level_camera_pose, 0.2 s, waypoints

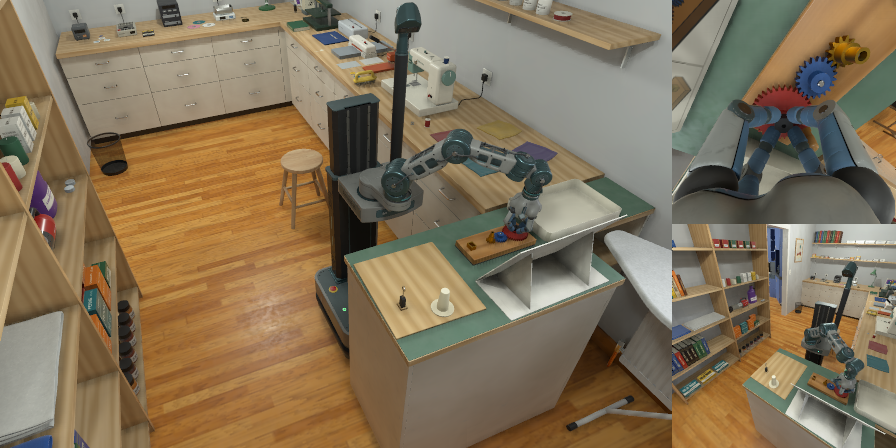R 648 1121 1331, -4 99 11, -28 -12 95, 21, tips 0 -19 157, 19 0 157, 0 21 157, -21 0 157. Base. Camera 2070, -2 63 77, 100 3 0
R662780583496599511472488595021t500500500i500500500m500500500r500500500 B500500500

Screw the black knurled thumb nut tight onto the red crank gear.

R662780583495599511519490598005t500508497i488500494m500487494r514500494
